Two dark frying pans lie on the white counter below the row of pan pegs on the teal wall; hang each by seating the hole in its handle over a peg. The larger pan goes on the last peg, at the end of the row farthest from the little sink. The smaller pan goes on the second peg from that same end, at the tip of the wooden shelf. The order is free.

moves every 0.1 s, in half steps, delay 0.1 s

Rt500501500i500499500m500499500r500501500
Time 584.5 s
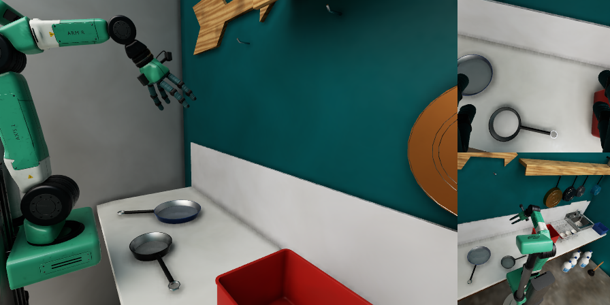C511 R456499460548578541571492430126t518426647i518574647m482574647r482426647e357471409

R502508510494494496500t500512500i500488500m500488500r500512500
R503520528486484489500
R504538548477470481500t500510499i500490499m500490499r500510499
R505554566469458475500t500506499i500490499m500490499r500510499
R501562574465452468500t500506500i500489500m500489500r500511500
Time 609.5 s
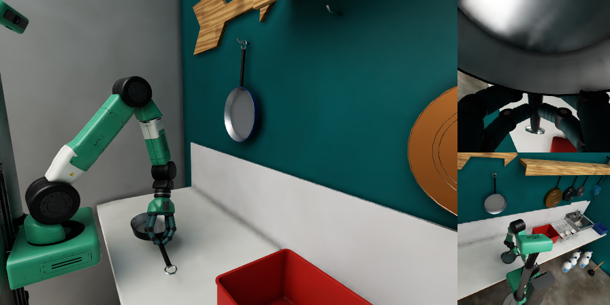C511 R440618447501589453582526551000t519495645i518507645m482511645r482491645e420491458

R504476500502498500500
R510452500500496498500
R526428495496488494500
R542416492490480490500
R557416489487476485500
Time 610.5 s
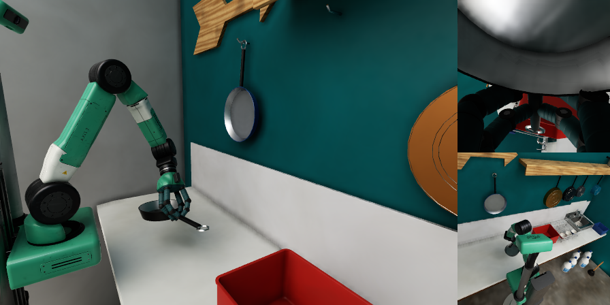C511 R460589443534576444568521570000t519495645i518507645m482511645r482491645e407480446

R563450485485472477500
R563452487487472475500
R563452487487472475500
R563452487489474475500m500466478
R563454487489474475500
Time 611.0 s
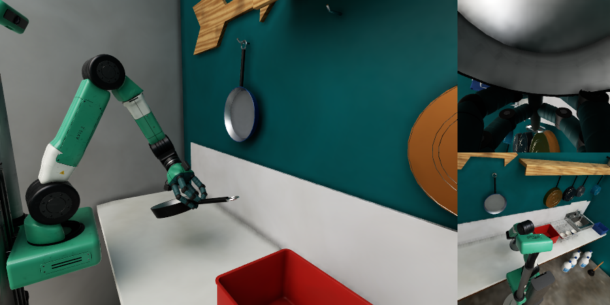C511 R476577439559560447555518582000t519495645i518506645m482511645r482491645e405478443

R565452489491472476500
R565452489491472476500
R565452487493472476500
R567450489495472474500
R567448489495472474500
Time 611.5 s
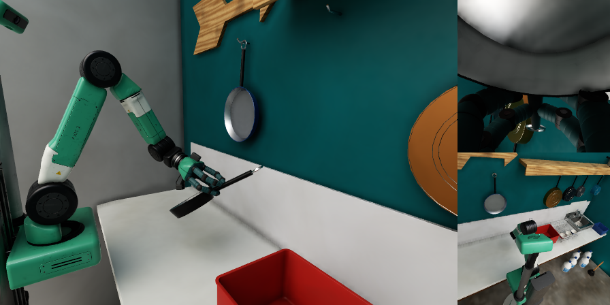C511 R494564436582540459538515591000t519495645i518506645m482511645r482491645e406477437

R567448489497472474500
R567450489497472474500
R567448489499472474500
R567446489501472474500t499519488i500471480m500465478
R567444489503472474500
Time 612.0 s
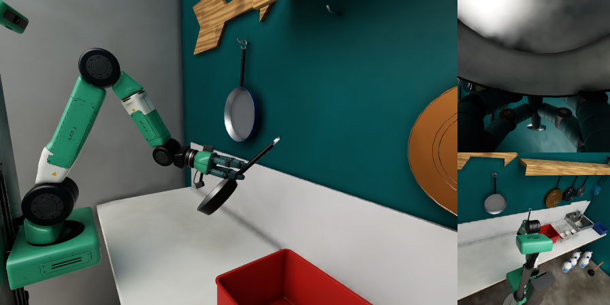C511 R514548434598514484515511598000t519495645i518505645m482511645r482491645e412477428

R567444487503472474500
R565442487503470476500
R565440487505470476500
R565438487505470476500
R567434487507470476500t500519489i500472482
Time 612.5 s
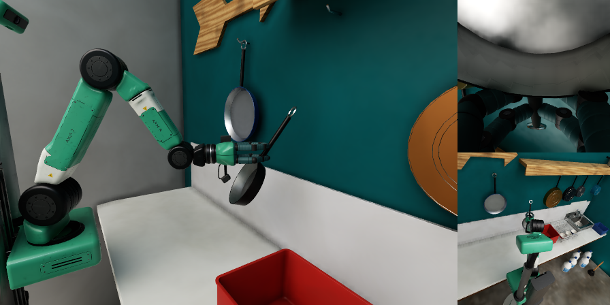C511 R529533432600494507494507600000t518495644i518505644m482511645r482491645e418479422

R567430485507470476500
R565424487507472476500
R556424491507476480500
R548426496507482486500
R530442499504490492500
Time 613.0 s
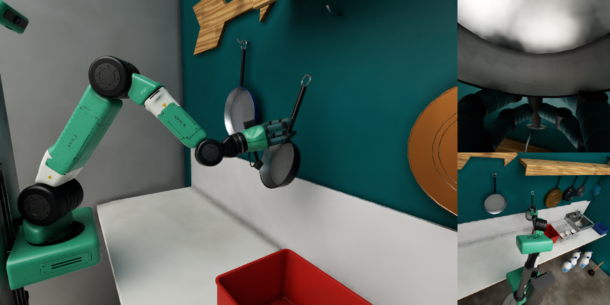C511 R547512430590471532468505595000t519495645i518505645m482511645r482491645e429486413

R516460503
R506478502500498498500
hold
hold
hold
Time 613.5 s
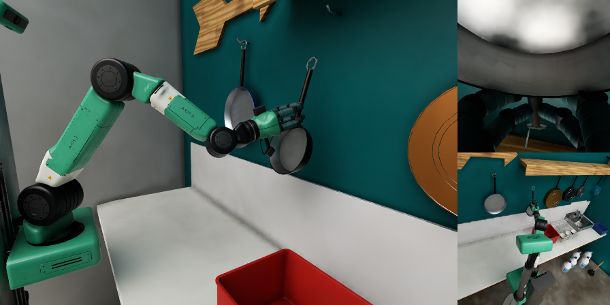C511 R550505431588468535465505594000t519495645i518505645m482511645r482491645e430486413

hold
R500478492502498498500
R505454482504496492500
R511424476509492484500m500465477
R519406479515488479500
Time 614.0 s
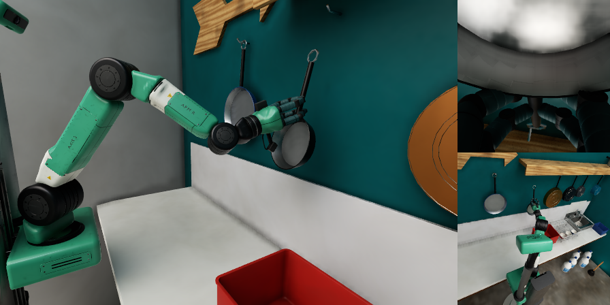C511 R551496428585462536462503593000t519495645i518505645m482511645r482491645e430486411

R525396485515488479500
R526402495513488481500
R520412501509492486500
R516432505
R518452511502500498500
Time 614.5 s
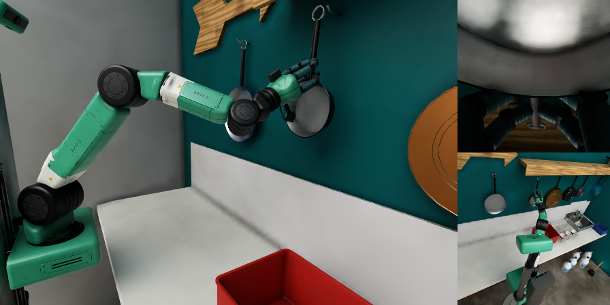C511 R557474426576448539455500589000t519495645i518505645m482511645r482491645e435490409

R527472517
R537494522
R537504522
R531510521
R529514519
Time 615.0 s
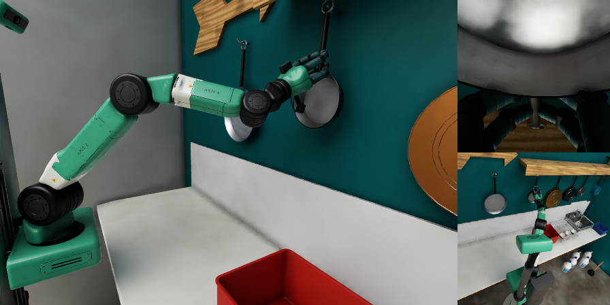C511 R564470431576447538455500589000t519495645i518505645m482511645r482491645e441495411

R529518519i500472482r500532480
R525520515m500465476
R512516509
R504514504r500533479
hold
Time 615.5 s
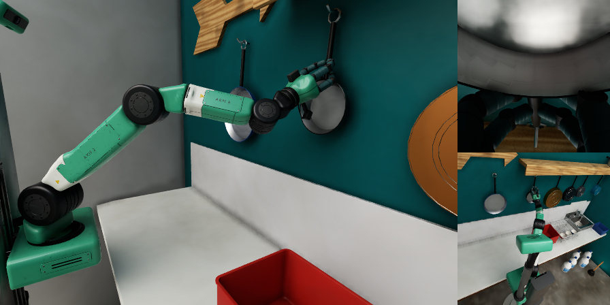C511 R570475435576447538455500589000t519495645i518505645m482511645r482491645e447501413

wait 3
Rt500510494i500485492m500480490r500518491
Rt500500501i500499500m500499500r500501500
R502504498t500498500i500502500m500502500r500498500
Rt500496500i500504500m500504500r500496500
Rt500488500i500513500m500511501r500489501
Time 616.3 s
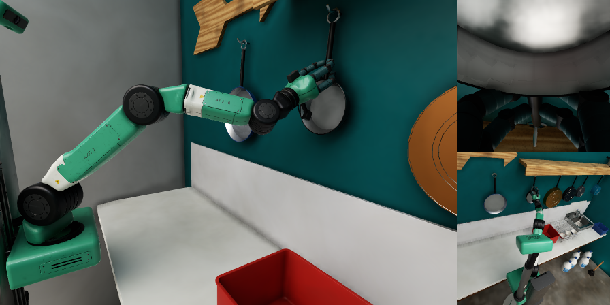C511 R570475435576447538455500589001t519491645i518508646m482513645r482489645e447501413

R500502498t500475500i500528500m500527501r500473501
R492500494t500468499i500533500m500525501r500475501
R482496489t500480500i500520500m500515500r500483500
R469498483t500493500i500507500m500504500
R457500474t500501501r500498500
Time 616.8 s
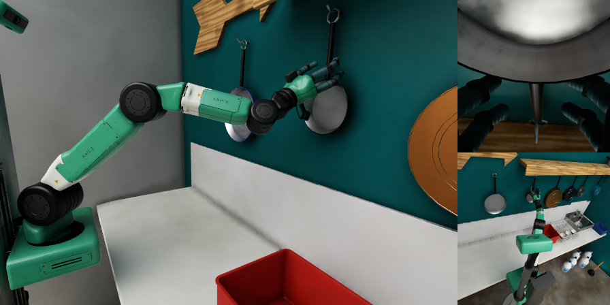C511 R567475433576447538455500589063t519460646i518539646m482538646r482463646e444498412

R442504463t500502501i500499501
R430508457
R422512452
R424514453
R440514461
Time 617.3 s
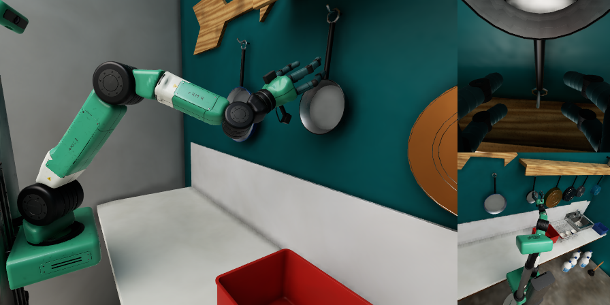C511 R551477423576447538455500590060t519462647i518538647m482538646r482462646e433489409

R455512474
R469510481
R477508485
R486504491
R496502498
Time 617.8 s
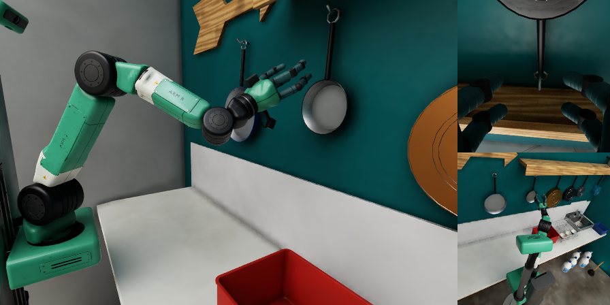C511 R541480416576447538455500589060t519462647i518538647m482538646r482462646e425483406

hold
hold
hold
hold
hold
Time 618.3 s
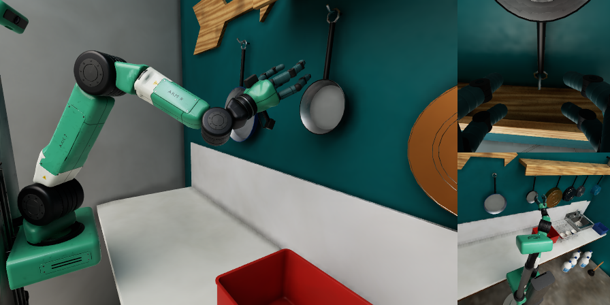C511 R540480416576447538455500589060t519462647i518538647m482538646r482462646e424483406

hold
hold
hold
hold
hold
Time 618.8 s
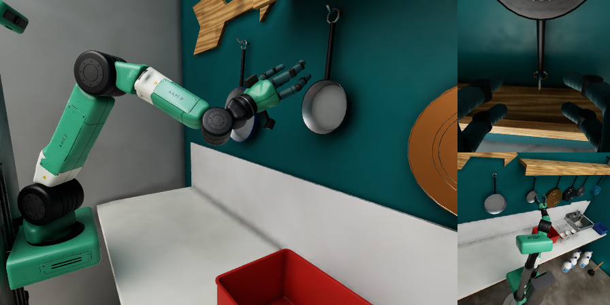C511 R541480416576447538455500589060t519462647i518538647m482538646r482462646e425483406

hold
hold
hold
hold
hold
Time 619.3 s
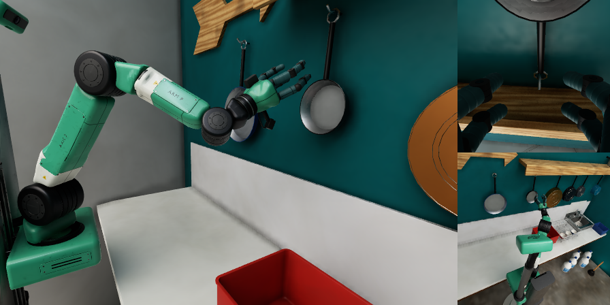C511 R541480416576447538455500589060t519462647i518538647m482538646r482462646e425483406

done
